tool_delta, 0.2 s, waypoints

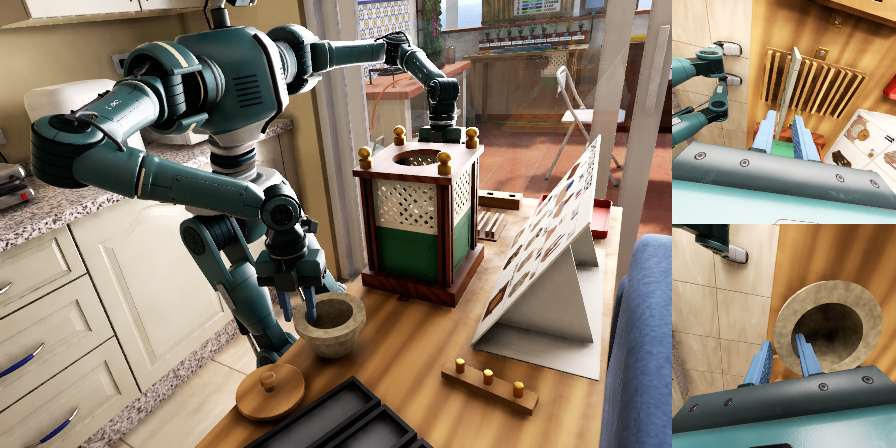R -122 462 621, 0 100 1, 99 1 -16, 33. L 226 398 1070, -9 98 -16, 85 0 -53, 24. Base. Camera 536, -5 43 90, 99 12 0

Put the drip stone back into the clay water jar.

R500500500500500500467 L500500500
